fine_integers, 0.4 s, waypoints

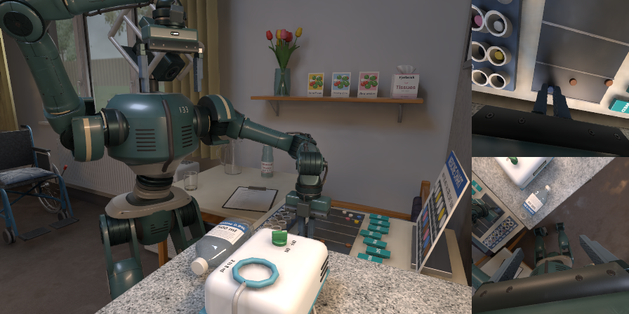R 347 -63 1284, 0 0 -100, 0 -100 0, 110. L 468 253 882, 0 0 -100, 90 44 0, 12. Base. Camera 999 -333 1287, -81 54 -23, 56 83 0
34665,-6346,128433,-31404,9,1,11000,46754,25279,88204,16660,26597,45,1189,0,0,0

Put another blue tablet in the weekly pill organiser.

34666,-6346,128434,-31404,9,0,11000,46573,25281,89254,16656,26597,48,0,-25,-1,1
